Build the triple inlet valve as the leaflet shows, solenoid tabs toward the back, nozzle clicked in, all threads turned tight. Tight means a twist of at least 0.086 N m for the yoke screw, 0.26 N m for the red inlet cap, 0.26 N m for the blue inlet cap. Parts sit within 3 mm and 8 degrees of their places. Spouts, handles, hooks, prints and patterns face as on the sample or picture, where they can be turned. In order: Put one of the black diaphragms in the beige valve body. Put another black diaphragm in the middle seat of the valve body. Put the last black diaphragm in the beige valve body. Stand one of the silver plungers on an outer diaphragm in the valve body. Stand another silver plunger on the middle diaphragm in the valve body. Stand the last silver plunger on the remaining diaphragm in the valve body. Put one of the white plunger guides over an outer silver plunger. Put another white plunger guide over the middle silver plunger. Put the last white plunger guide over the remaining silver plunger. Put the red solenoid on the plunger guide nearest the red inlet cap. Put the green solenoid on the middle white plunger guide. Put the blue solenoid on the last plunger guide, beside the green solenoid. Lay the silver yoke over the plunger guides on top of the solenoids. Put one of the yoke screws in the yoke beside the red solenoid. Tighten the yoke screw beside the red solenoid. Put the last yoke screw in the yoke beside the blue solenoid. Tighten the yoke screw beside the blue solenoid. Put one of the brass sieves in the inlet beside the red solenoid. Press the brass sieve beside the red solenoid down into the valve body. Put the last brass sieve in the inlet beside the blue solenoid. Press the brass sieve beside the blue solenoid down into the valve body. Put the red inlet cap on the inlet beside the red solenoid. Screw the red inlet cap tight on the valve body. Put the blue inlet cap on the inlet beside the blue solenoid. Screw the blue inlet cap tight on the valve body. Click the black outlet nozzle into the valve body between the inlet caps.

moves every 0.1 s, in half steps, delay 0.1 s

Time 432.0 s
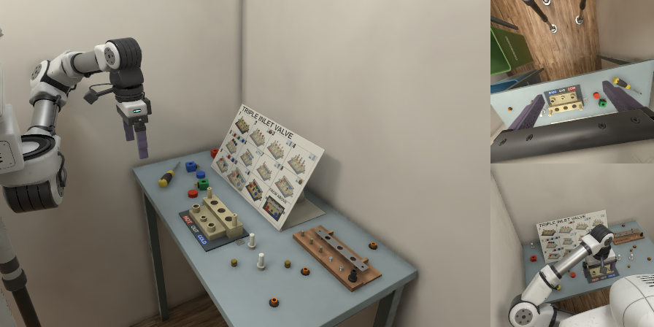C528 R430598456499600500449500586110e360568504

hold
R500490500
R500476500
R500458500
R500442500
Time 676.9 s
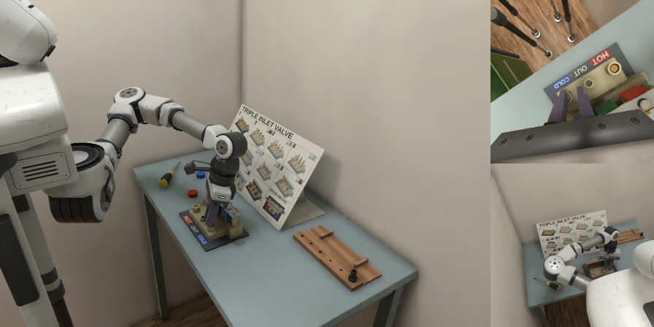C528 R474650448472596495481500598019e417586502

R506456513500490498500
R501442527501476496500e459466492
R489448547503458492500
R480460563506440491500
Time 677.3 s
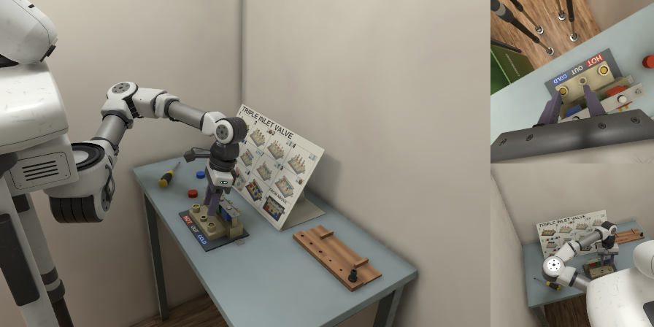C528 R475640452475596492470500595045e413582501

R472476574506432489500
R468486575508430489500
R468494575510428492500e406504481
R469500578509428494500e417520485
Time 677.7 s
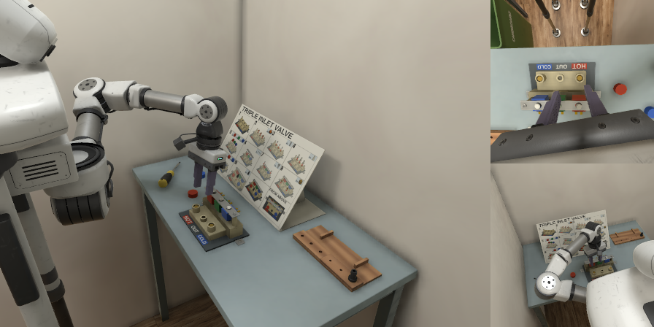C528 R468635469489599488423499564045e386578497

R469506578511428494500
R469512580513430496500
R467520579513430498500
R469532578513432498500
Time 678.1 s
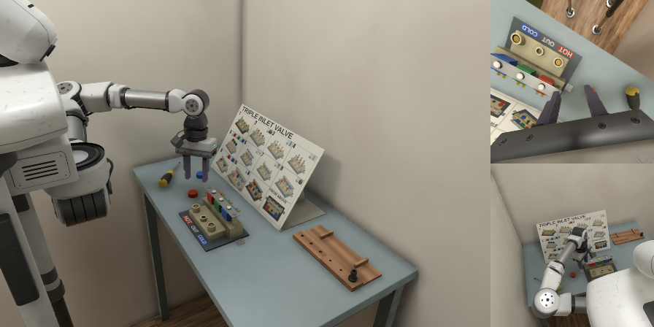C528 R462637484497600492403499523045e375580494

R474548566512442500500
R481562549510456502500
R489562528506474501500
R494554513502488500500
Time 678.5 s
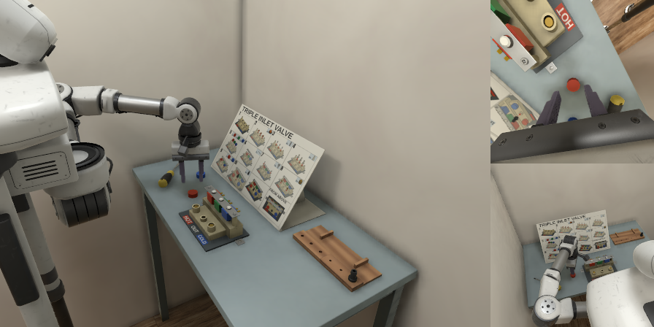C528 R457648497498600499401498484045e368580490

R497538504
R500524500
hold
hold
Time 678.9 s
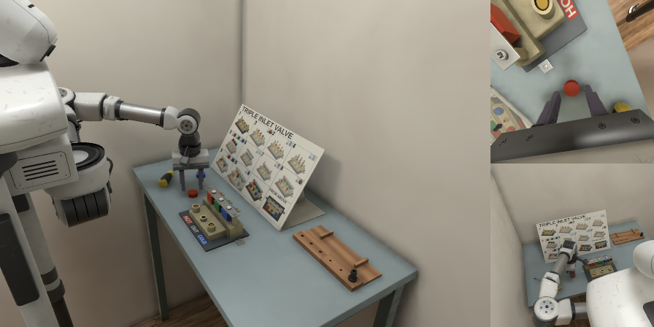C528 R456655498498600499402498481045e368583492

R500500500
hold
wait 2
R500512500500498498500
R502522498
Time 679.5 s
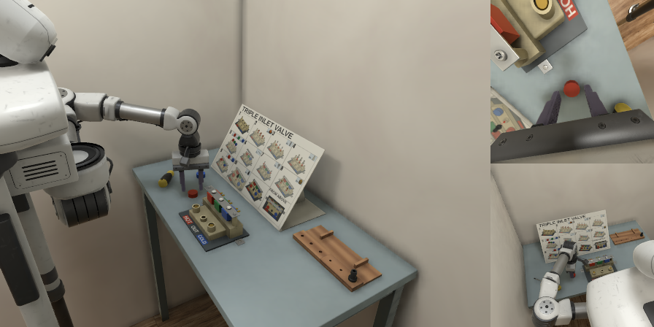C528 R456655498498600499402498481045e368584492

R502522498
R502516500
R500508500502500498500
R500502500
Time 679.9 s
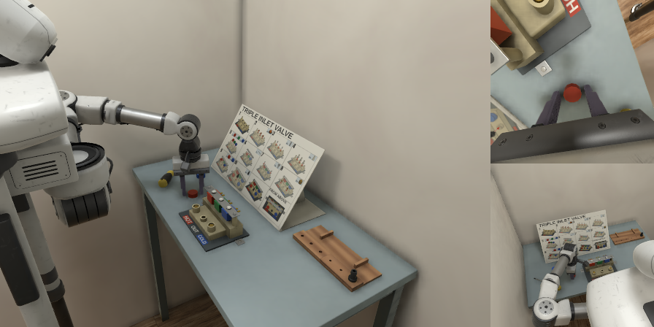C528 R457660498499600500402499481045e368586492

R500500500500500500500
hold
hold
hold
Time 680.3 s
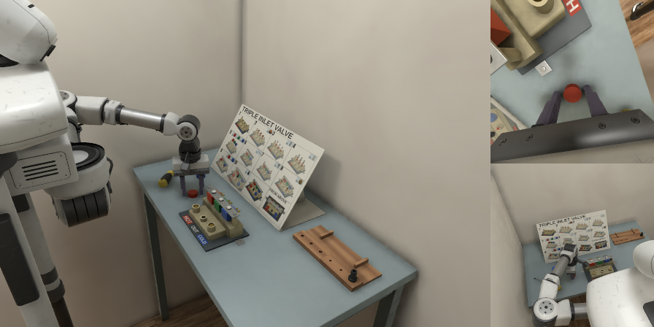C528 R457660497499600500402499481045e368586492

R500500500500500500482
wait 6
R500500500500500500493
R500500500500500500504
hold
hold
hold
hold
R498492500
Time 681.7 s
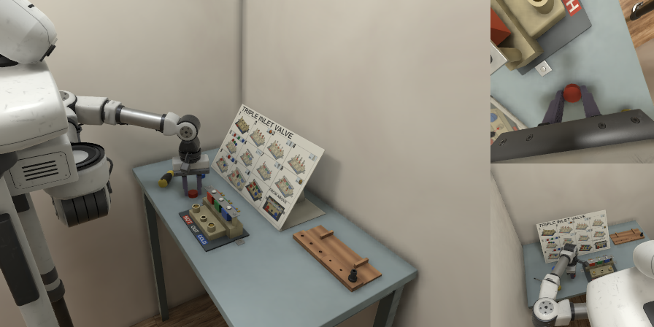C528 R457660497499600500402499481031e368586492

R499482496500498500500
R493478480500488500500
R489476459500474500500
R489472437500456500500e486482485
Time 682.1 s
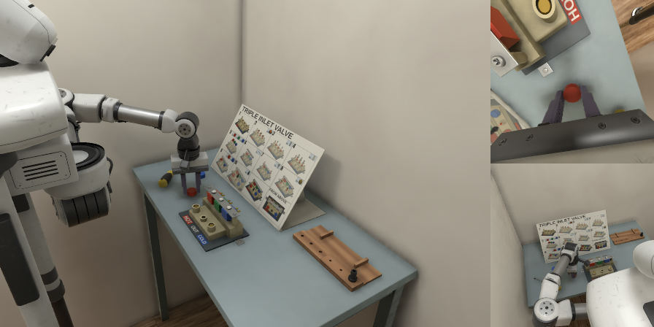C528 R456656495499600500403500475031e367584491

R492466423500440500500e490488490
R496466420498428502500e498494498
R504468423498424502500e513492504
R516472434498424500500e524502515
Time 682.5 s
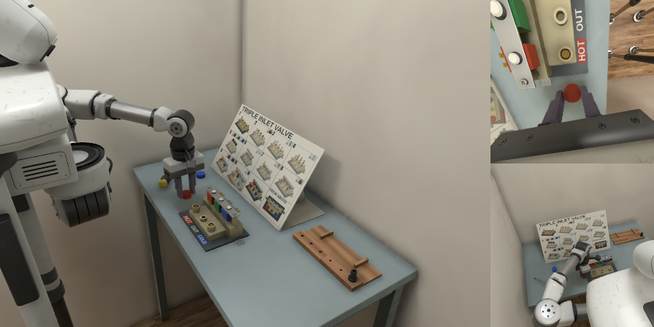C528 R454649479499600500424499435031e366580489

R522474445498426500500e536500517
R528480458498434500500e540496517
R530486471500446500500e541506522
R527498485500458500500e537508519
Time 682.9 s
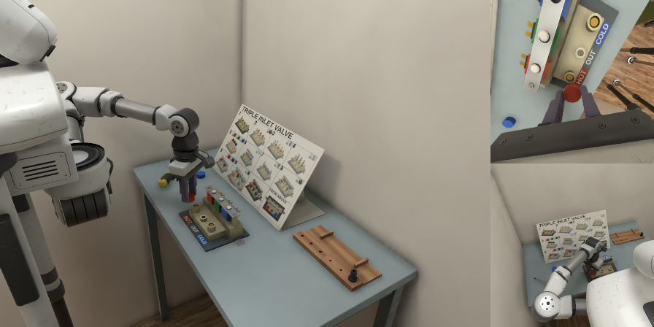C528 R460644468499600500465500406031e372580492

R522512492498468500500
R514516499
R506514499500494500500
R500508500
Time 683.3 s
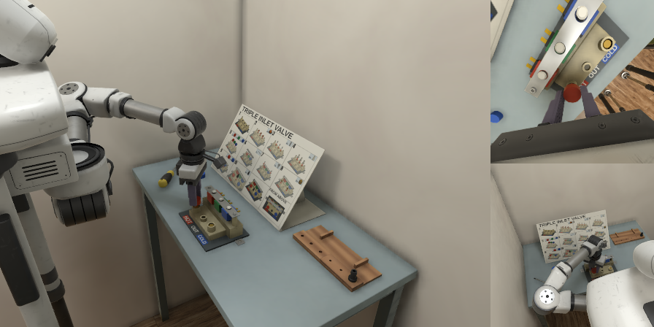C528 R464646467499600499484499401031e379581495

hold
R500500500
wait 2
R500502500
R502508502
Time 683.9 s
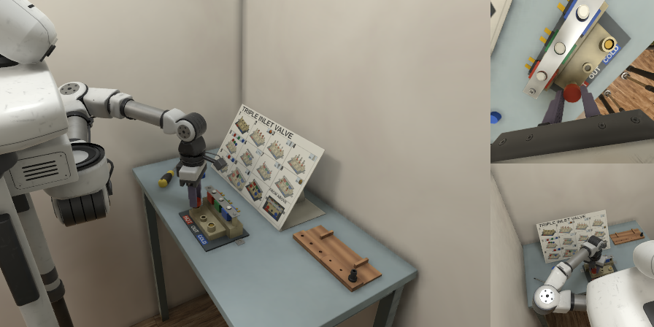C528 R464647467499600499484499401031e379581495

R502510502
R502512500
R500512500
R500512500
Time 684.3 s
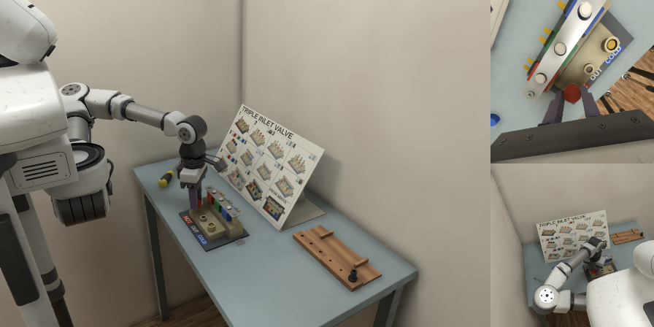C528 R464649467499600499484499401031e379581496

R500510500
R500508500
R500500500
hold
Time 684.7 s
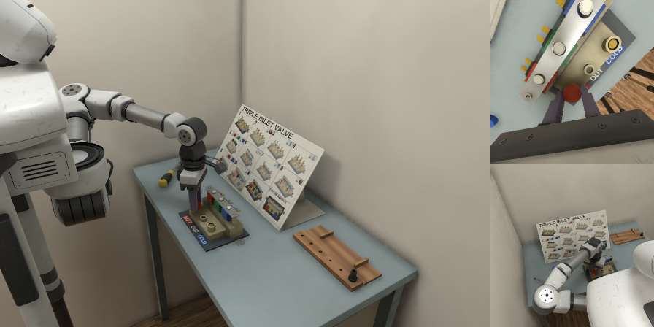C528 R464650467499600499484499401031e379582496

hold
hold
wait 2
R500500500500544500500
R500500500500588500500
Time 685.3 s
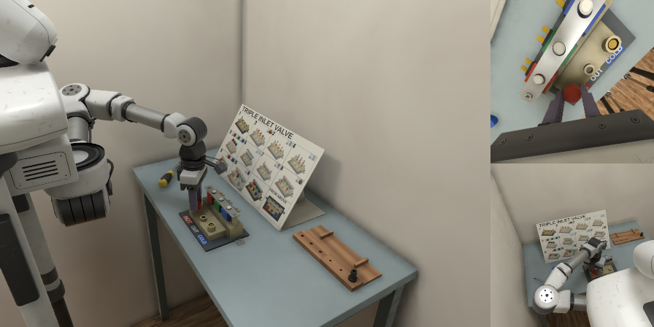C528 R464650467499600499481499402031e379582496

R500500500500606498500
R500500500498608498500
R500500500498608498500
R500500502500608498500
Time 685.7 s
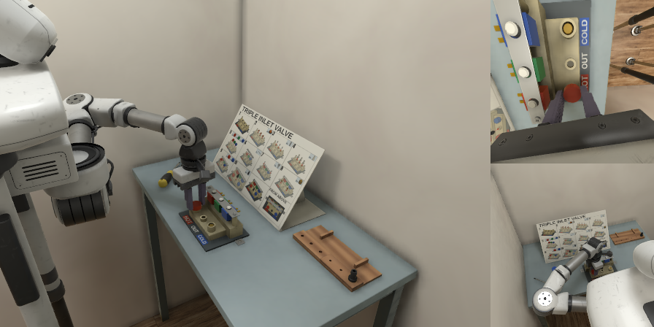C528 R464650467499600499418499443031e380590498

R500500502500608498500
R500500502500608498500
R500500500500610498500
R500500500498610498500
